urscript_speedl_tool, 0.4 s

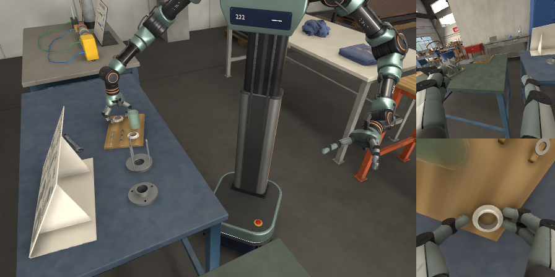R -444 791 1214, 0 100 0, -80 0 -60, 55, tips 0 -37 135, 12 36 136, -12 36 136. L 421 561 661, -71 7 -70, -66 28 69, 126, tips 0 75 145, 12 -74 147, -12 -74 147. Base. Camera 808, 0 60 80, 100 0 0

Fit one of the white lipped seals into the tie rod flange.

speedl(in_tool([-0.001, 0.002, 0.006, 0.00, 0.00, 0.00]), a=5) # right
rq_move(163) # right
set_thumb([0.000, 0.010, -0.013]) # right
set_index([0.000, -0.015, -0.013]) # right
set_middle([0.000, -0.015, -0.013]) # right
speedl(in_tool([0.000, 0.000, 0.000, 0.00, 0.00, 0.00]), a=5) # left
rq_move(0) # left
set_thumb([0.000, 0.000, 0.000]) # left
set_index([0.000, 0.000, 0.000]) # left
set_middle([0.000, 0.000, 0.000]) # left
set_base([0.000, 0.000, 0.000])
